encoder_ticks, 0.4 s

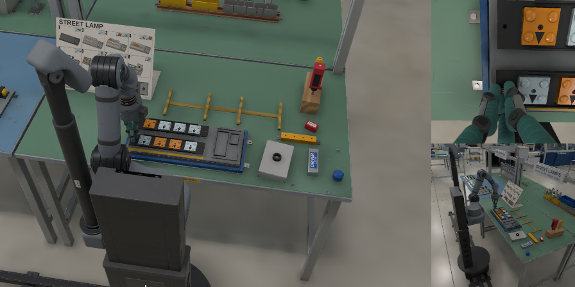R joints -73 68 16 129 -11 41 130, 381 168 65, 0 -1 -100, 69 -72 0, 7. Torso joints 687. Base. Camera -784 -263 1453, 65 6 -76, 14 -99 3
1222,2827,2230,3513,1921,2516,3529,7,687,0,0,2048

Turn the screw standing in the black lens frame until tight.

1214,2836,2233,3505,1921,2523,3647,22,687,0,0,2048
